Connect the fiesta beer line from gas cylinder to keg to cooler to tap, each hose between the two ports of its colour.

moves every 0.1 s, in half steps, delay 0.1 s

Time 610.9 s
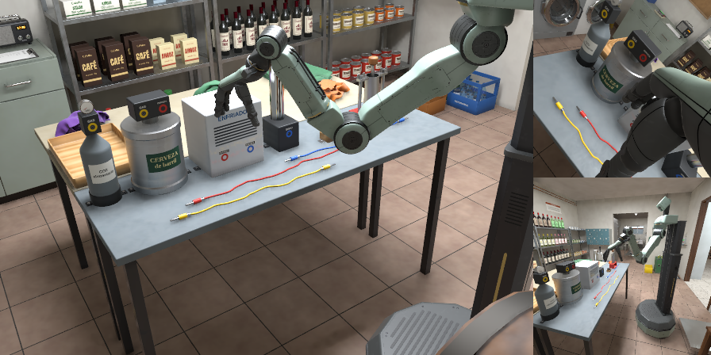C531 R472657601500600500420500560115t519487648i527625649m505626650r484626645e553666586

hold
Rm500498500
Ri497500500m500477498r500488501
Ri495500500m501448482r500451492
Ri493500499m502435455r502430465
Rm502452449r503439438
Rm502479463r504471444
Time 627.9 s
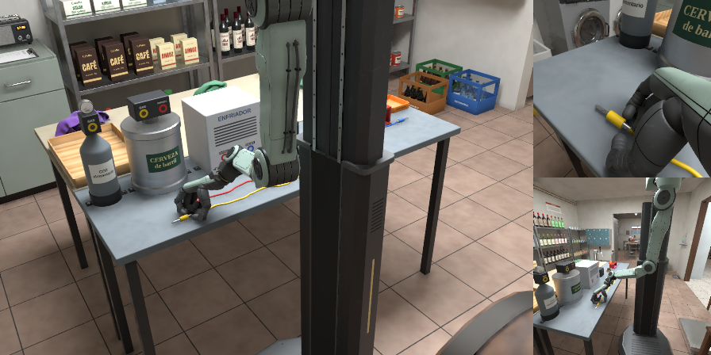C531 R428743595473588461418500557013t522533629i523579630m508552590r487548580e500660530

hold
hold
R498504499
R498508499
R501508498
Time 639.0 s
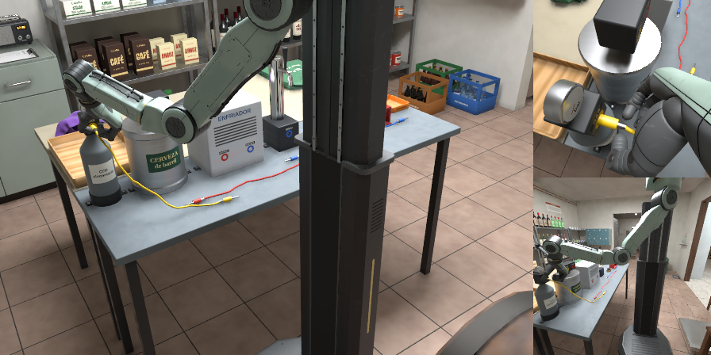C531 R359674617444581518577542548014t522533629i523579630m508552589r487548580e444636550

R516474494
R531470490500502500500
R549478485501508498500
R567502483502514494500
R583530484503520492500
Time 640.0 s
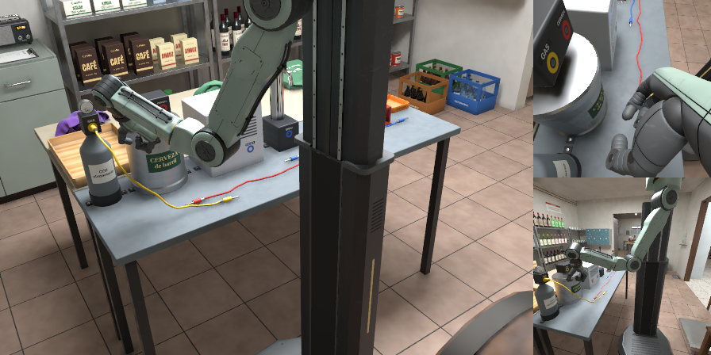C531 R396687612460585534591533526014t522533629i523579630m508552589r487548580e465650542

R584572501498526489500
R584574501499524487500
R584574501497524486500
R582572500495526487500
R584572501493526486500
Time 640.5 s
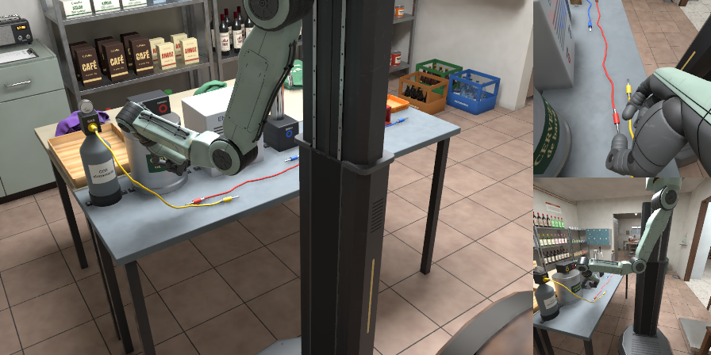C531 R420708613479590539597522502014t522533629i523579630m508552589r487548580e474654540

R584570501491526484500
R584570501488528485500
R583568503487528484500
R582568504485528483500
R569560505486524486500
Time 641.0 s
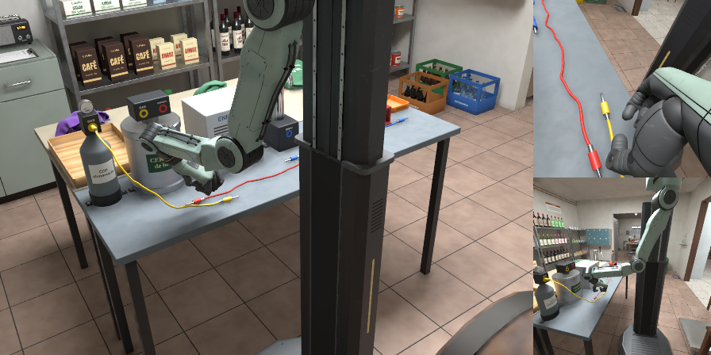C531 R445728613502595531596506474014t522533629i523579630m508552589r487548580e476654545

R547548510490518491500
R525532510492510494500
R508512506
hold
hold
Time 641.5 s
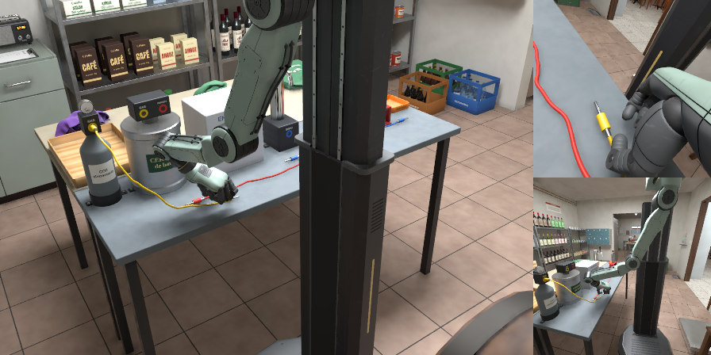C531 R452735614509597524594500466014t522533629i523579630m508552589r487548580e474651550

hold
R486500493500494500500
R471498485500488500500
R460496480500484500500
R455494477500482500500
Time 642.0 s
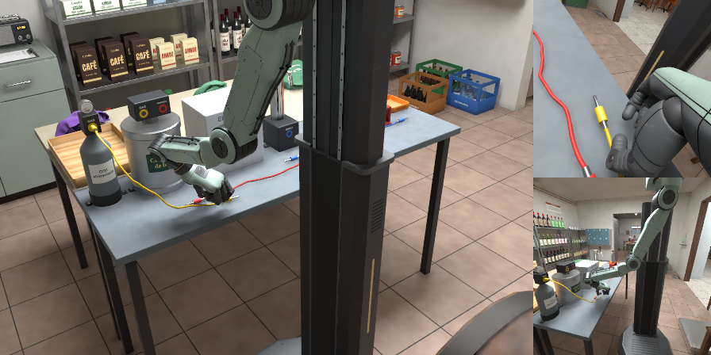C531 R446735611507597525596500473014t522533629i523579630m508552589r487548580e472651548

R460494480500484500500
R471496485500488500500
R484498494
R494500498
hold
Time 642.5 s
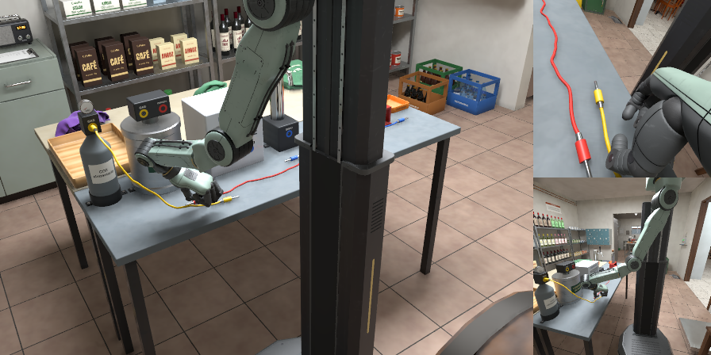C531 R439734608505597525598500482014t522533629i523579630m508552589r487548580e470651546

hold
R520500513500504500500t500498500i500502500
R539502528500510500500i500503500
R548508540499518502500t500498500
R550514544501524503500
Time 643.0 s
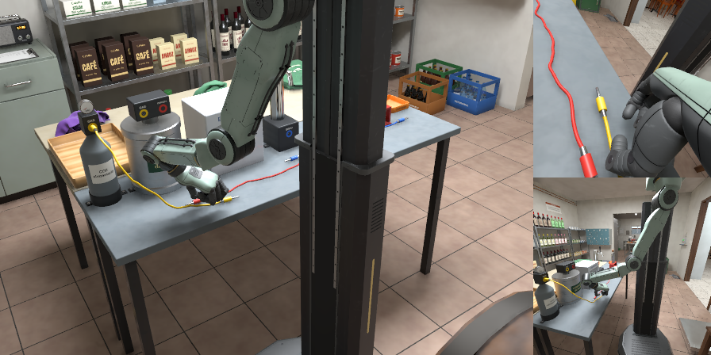C531 R446735614506597525597500474017t522531629i523582630m508552589r487548580e471651550

R543526533502520501500
R527534518501512498500
R510532507
R502526501500502500500
R500514500
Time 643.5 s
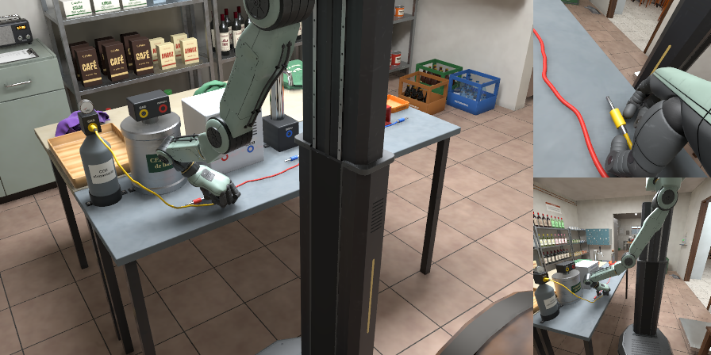C531 R453743619509597524593500464017t522531629i523582630m508552589r487548580e469647557

hold
hold
Rt500501500i500499500
Rt500505500i500495500
hold
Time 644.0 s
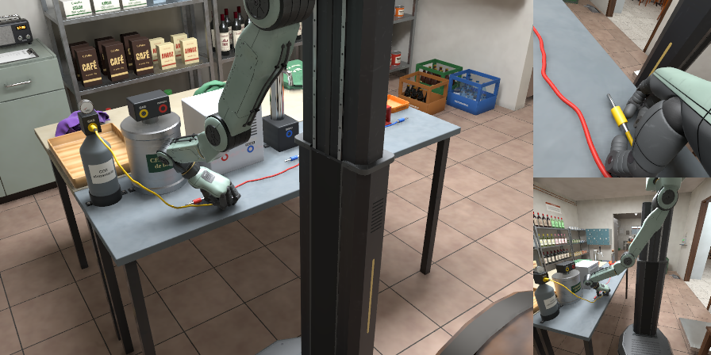C531 R453743619509597524593501464015t522532628i523581630m508552589r487548580e469647558

Ri500496500
Ri500496500
Ri501495500
Rt500502500
Rt500503500i501495500
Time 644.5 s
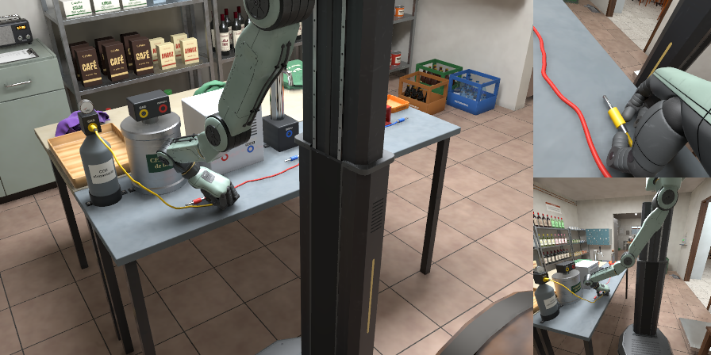C531 R453743619509597524593501464008t522536628i524574630m508552589r487548580e469647558

Rt500501499i500499499
Rt501505498i501495497m500500497r500500497
Rt501510496i501491495m500500496r500500496
Rt501510496i501490495
Rt500507498i501494498m500500496r500500496
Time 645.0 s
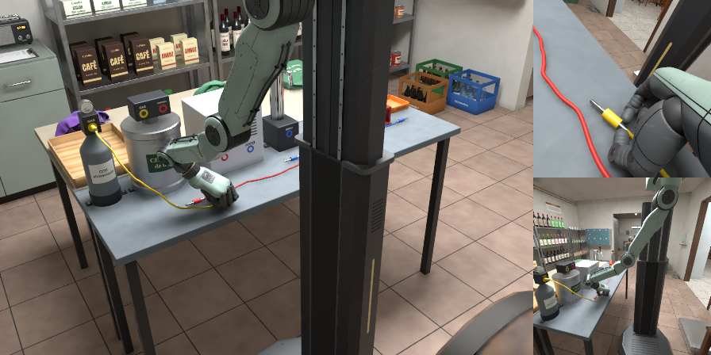C531 R453744619509597524593500464000t523543626i525567627m508552586r487548576e469647558

Rt500501501i500498501m500500496
Rm500500496r500500497
Rt500503500i501497500m500500496r500501497
Rt500504499i501496499m500500496r500501497
Rt500505499i501495499r500501497
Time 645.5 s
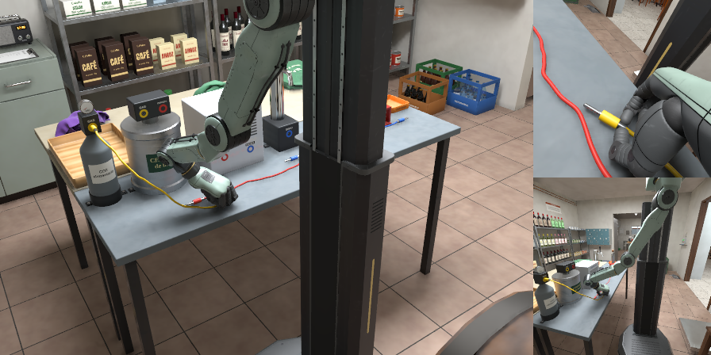C531 R453744619509597524593500464000t523543628i525567629m508553580r487549572e469647558

Rt500505498m500501497r500501497
hold
R500500500i501495498m500501498r500501498
R500490500t500506498r500502499
R500476500500498500500
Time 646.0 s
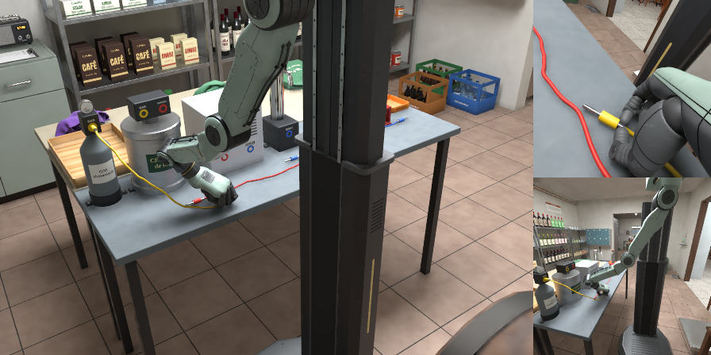C531 R453743619509597524593500464000t523543628i526566630m508554576r487551568e469647557

R496458499504496501500
R492444497506492502500t500507497i500493497
R485434497509488504500t501508496i501492496
R478428497514484505500t500510495i501490495
R471428497516478506500t501511494i502489494
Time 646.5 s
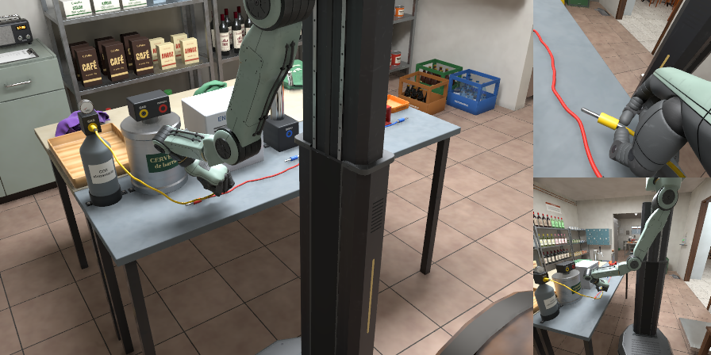C531 R450729619505595530596505471000t523543628i525566630m508554576r487552568e475652549

R465430498516474508500t501513494i502488494
R463432497518472510500i503488493
R462436496518472510500
R459440496517470511500t501513494i501488493
R458442498515470513500
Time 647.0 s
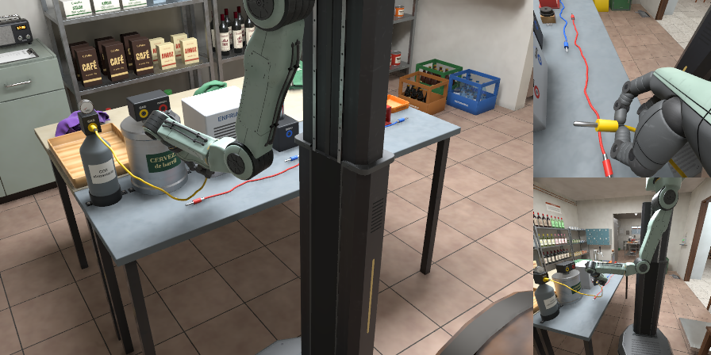C531 R438708618485588544599516501000t521545628i532564630m508554576r487552568e484657536

R460444499514470514500
R458446501514470514500
R456448501513472516500
R453450505510472517500
R452454506510470517500
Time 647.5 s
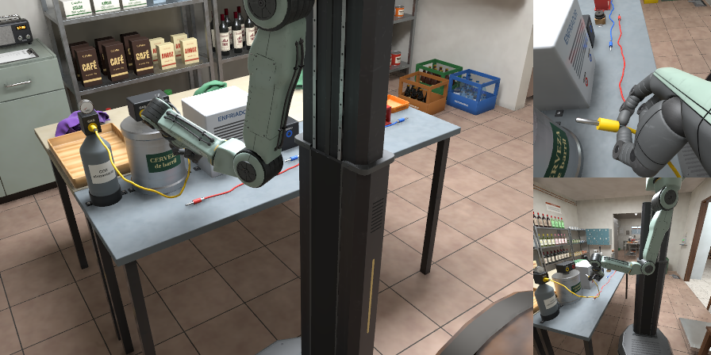C531 R425693619460579547591528530000t519545628i527565631m508554576r487552568e489659531

R450458510509470518500
R446460516507470519500
R440464525505470518500
R439472529503474514500
R449482533502480511500
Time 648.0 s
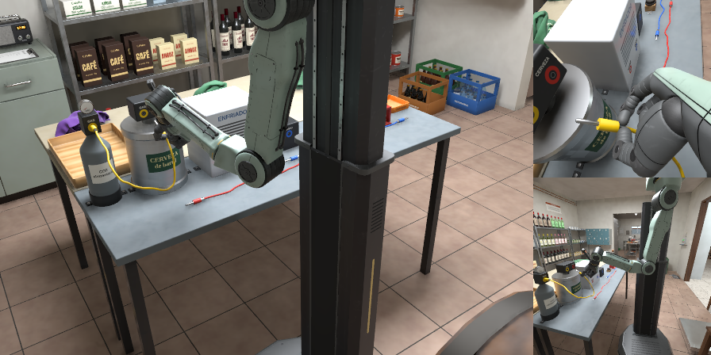C531 R408682624437569537574539555000t519545628i527565631m508554576r487552568e488658533

R467492528500488507500
R486496514
hold
Rt504507497i499492496r499500499
Rt504505498i499494497
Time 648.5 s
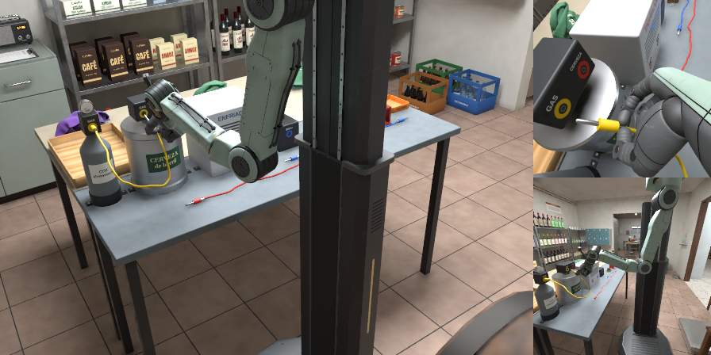C531 R403681628433566533570541559000t519545628i527565631m508554576r487552568e485658536

hold
hold
hold
hold
hold
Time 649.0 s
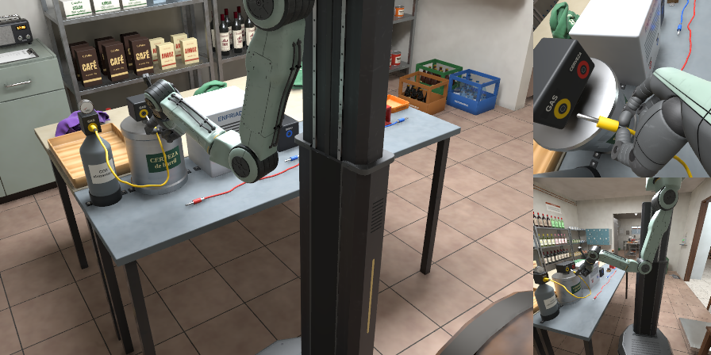C531 R403681628433566533570541559000t521544629i526565631m508554576r486552567e485658536

hold
hold
hold
hold
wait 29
R493500514
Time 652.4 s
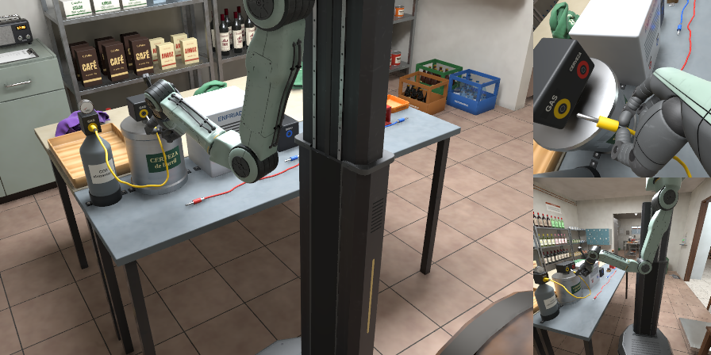C531 R403681628433566533570541559000t521544629i526565631m508554576r486552567e485658536

R487500527
R485494526
R488492518t502507497
R492498512
R498508506
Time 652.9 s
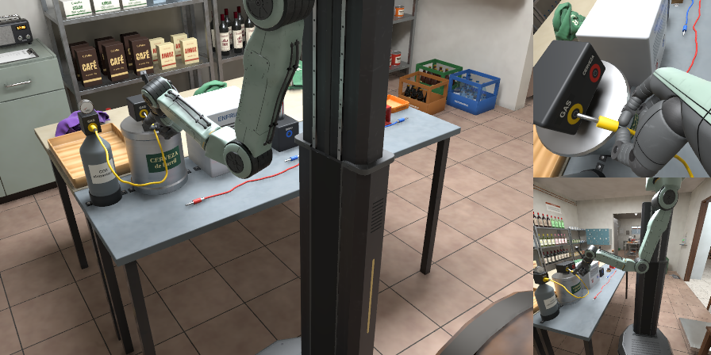C531 R400680633433566533570541559000t520544629i526565631m508554576r486552567e481656540

R498508506
R497504505
R498498503498500499500
R497492501495500497500t503508496i501492495
R498482496488500492500t503507497i501493496
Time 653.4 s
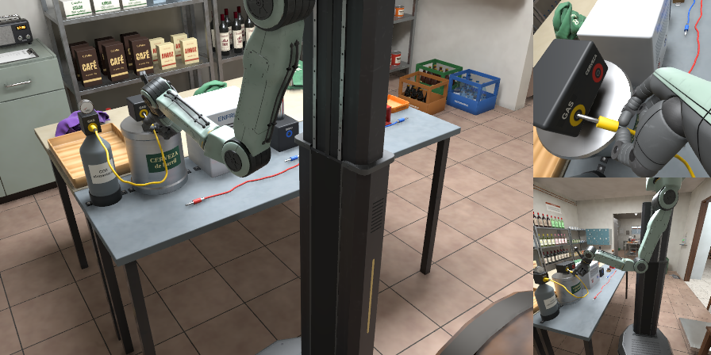C531 R400681634434567533570541558000t520544629i526565631m508554576r486552567e480656541

R501474488483502489500
R499470490483502489500t503508497i501492496
R497468493482500488500t503510496i501491495
R497472498483500489500t502511495i501489494
R496476499485502490500t503512494i502488493
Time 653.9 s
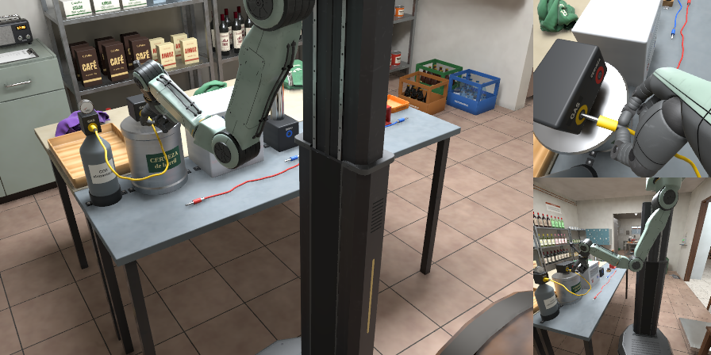C531 R400674632441578522575542551000t521544629i525566632m508554576r486552567e472651548

R497486501t502511495i502489494r501500501
R498494499t502509496i501491495m500500501r501499502
Ri499490493m500500502
R501498498500498500500t501510495i501489493r500499502
hold
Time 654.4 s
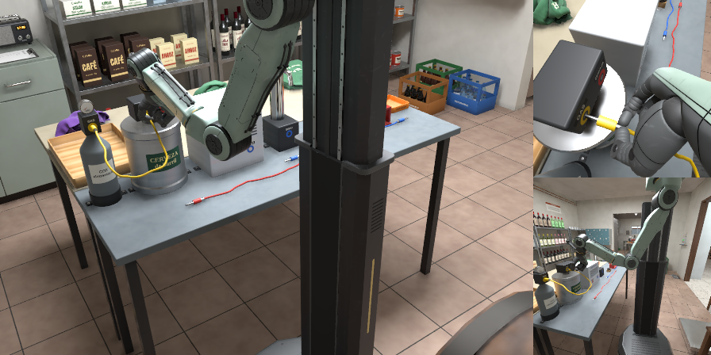C531 R400672631444581519577542548000t522545629i525566632m508554577r487551569e469650551

R500500500t502511495
Rt502511494i502488493r500500499
Rt502512494
R494498506i503487492
R489496512t502513493
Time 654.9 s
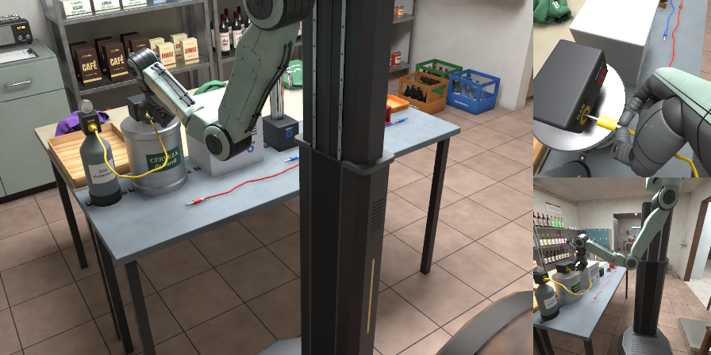C531 R400672632444581518577542549000t521545629i525566632m508554578r487551569e469650551

R488496518i503486492
R483494522t503514492i503486491m500500499
R480496523t503515492i503485491r500501500
R479496524
R475496529
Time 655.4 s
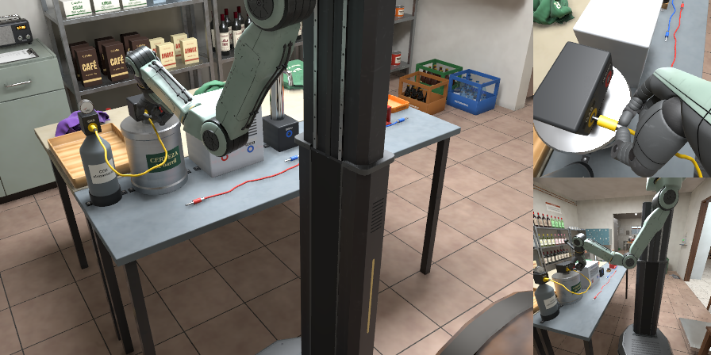C531 R398672634445581518577542548000t521545629i525566631m508554577r487551568e466647554

R473498533
R480498525i503483490m500500499r500500499
R481498521
R486500514
R492502509
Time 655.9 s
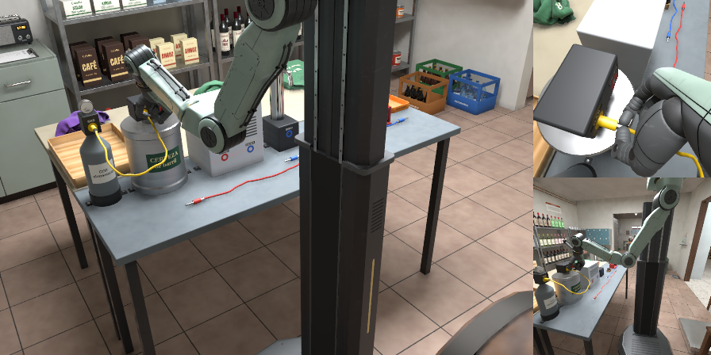C531 R397671636444581518577542548000t521545629i525567631m508554576r487552568e465646555

R496502502
R499504497
R502504497
hold
hold
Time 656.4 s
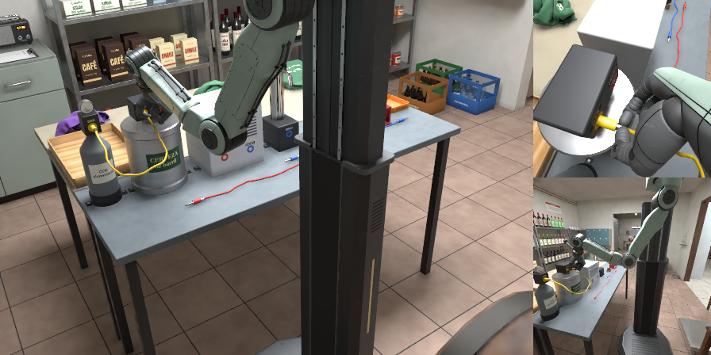C531 R397671636444581519577542549000t522545629i525566632m508554576r487552568e466647554

Rt502513493i503487492m500500501r500500501
Rt501504497i501497496m500499506r500498505
Rt501493500i499509498m500501509r500497508
Rt501489500i499513499m500499511r500499507
Rt500488500i498514500r500499507
Rt500493500i499507500m499499505r500499505
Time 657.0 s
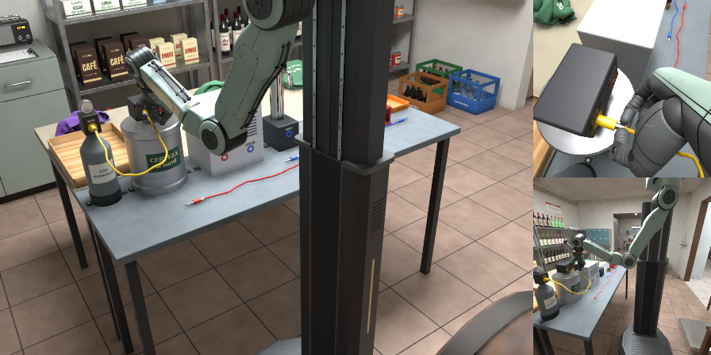C531 R397672636444581518577542549008t523537629i524575630m508553586r487549575e466647554

R500500500t500498500i500502500
hold
hold
hold
R507490497
R519472493
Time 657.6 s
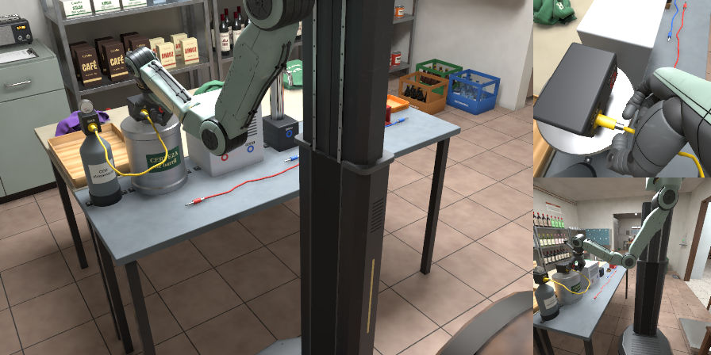C531 R397672636444581518576542549014t522533629i524580630m507552589r487548580e467648554

R535468487501494498500
R549476480501482496500
R556496478503470492500
R557522483507460490500
R557544488509456490500
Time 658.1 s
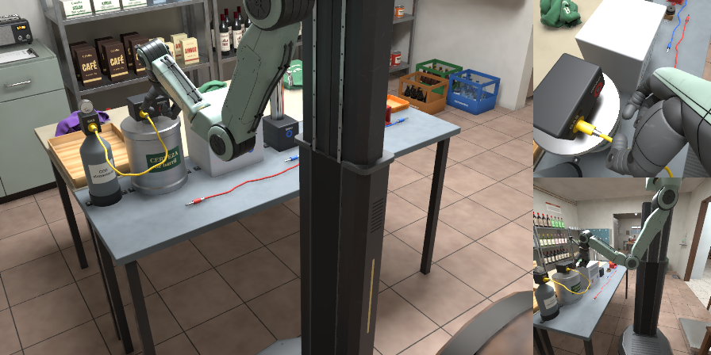C531 R409667631445583511569538562014t522533629i524580630m507552589r487548580e476653548

R553554490509454490500
R549560492511454488500
R547566495511454491500
R546570497513454492500
R546572497514454493500
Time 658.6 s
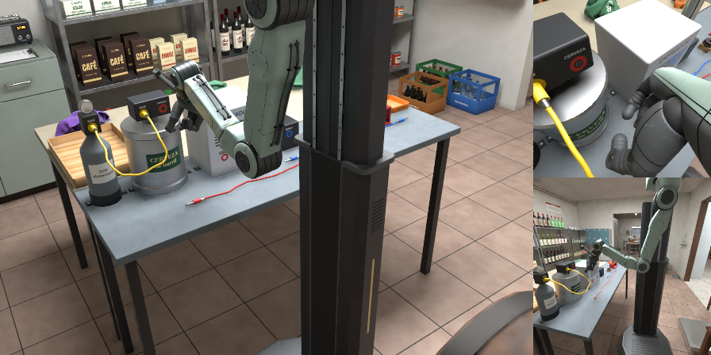C531 R422682628452587496541526587014t522533629i524580630m507552589r487548580e490658539

R544576496513454495500
R540578498514456497500
R536578497514460497500
R533578498514462497500
R528578497513464499500
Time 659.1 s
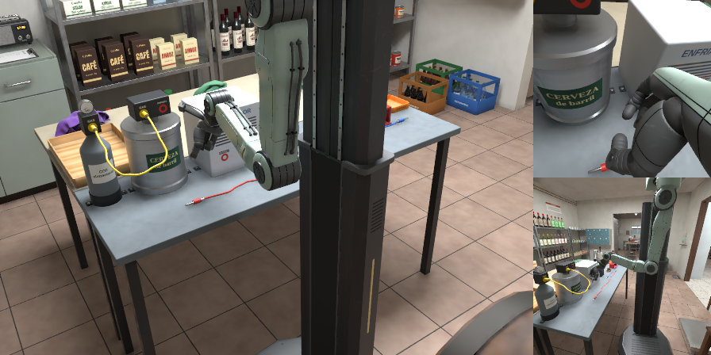C531 R435705627461591488497512599014t522533629i524580630m507552589r487548580e501660527

R526576498512466501500
R521578497512468501500
R518584495510472499500
R509580494507476500500
R497568493506484502500
